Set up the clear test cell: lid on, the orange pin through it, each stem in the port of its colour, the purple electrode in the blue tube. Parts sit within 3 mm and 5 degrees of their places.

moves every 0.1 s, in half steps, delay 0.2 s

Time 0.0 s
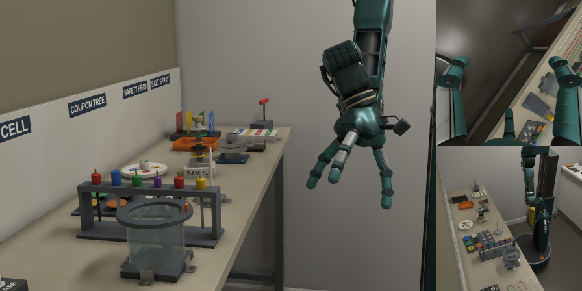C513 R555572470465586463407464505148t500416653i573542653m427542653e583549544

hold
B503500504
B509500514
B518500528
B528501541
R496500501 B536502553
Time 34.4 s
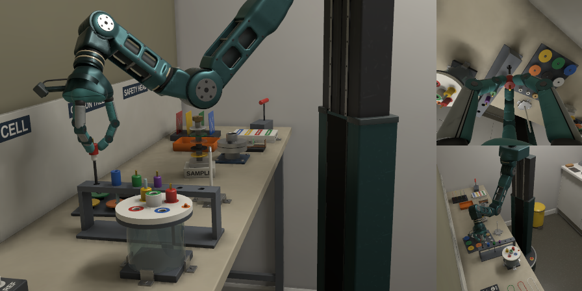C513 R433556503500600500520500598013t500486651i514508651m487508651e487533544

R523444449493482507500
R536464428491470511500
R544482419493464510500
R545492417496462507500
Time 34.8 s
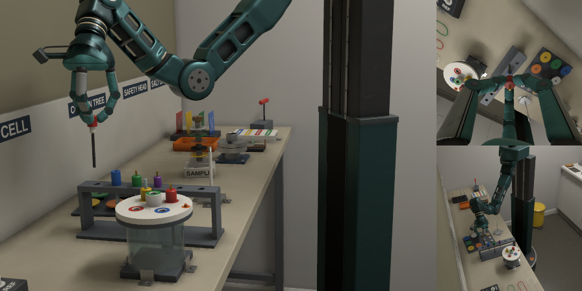C513 R435540498497600496513505599013t500486651i514508651m487508651e483527540

R545500417501462504500
R544506419504462501500
R544512421504462499500
R544518424507462496500
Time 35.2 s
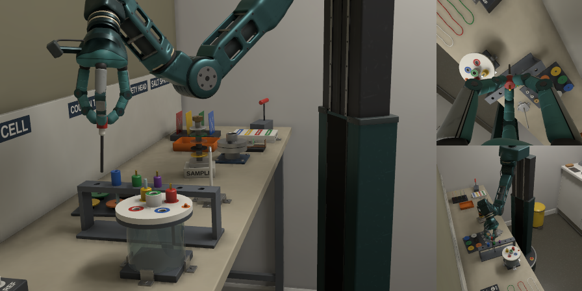C513 R445538478493599492482506598013t500486651i514508651m487508651e486525531

R542520429509462494500
R539522434509466494500
R532520447507474496500
R522514462506480497500
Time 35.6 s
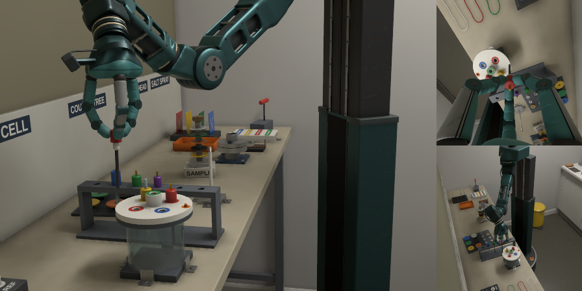C513 R453541464497600496459502591013t500486651i514508651m487508651e489520520

R510506479503488497500
R504502490
hold
hold
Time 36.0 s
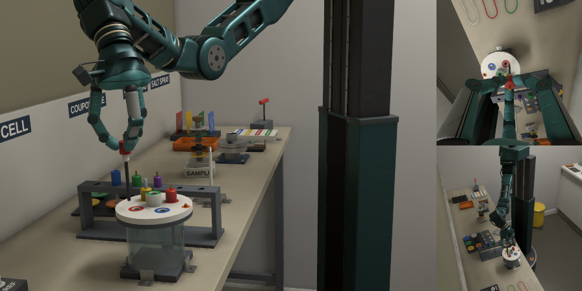C513 R459544455500600501445500583013t500486651i514508651m487508651e490514514

hold
hold
hold
R511506500
R520512497
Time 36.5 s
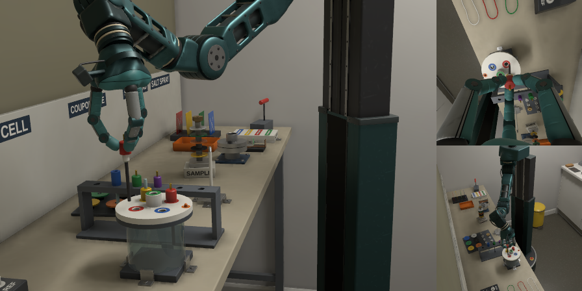C513 R459544455500600500445500583013t500486651i514508651m487508651e490514514

R516520499499498501500
R506524500
R501538501500490500500
R500546500500482500500
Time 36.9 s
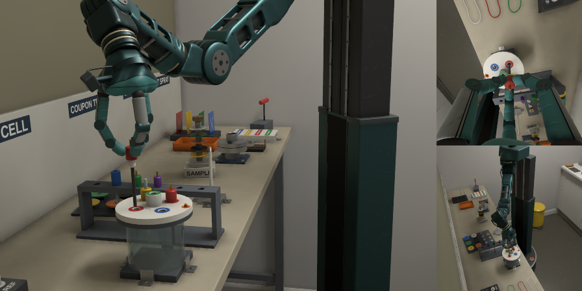C513 R462548455500600500444500583013t500486651i514508651m487508651e492516514

R500544500500472500500
R500536500500464500500
R500530500500462500500m526485482
R500530500500462500500
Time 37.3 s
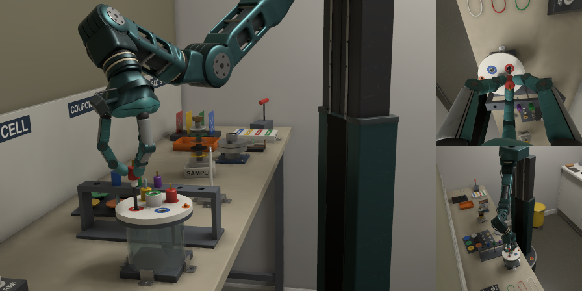C513 R462556455500600500432500573013t500486651i514508651m487508651e493518515

R500530500500462500500
R500528500500464500500
R500524500500470500500
R500522500500478500500
